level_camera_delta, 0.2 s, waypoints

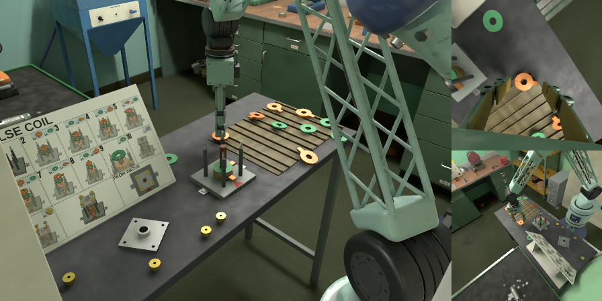R -17 635 1118, 0 100 0, -1 0 100, 92. Base. Camera 693, 0 55 83, 100 0 0

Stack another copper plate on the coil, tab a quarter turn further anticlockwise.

R500503500500500500501 B500500500
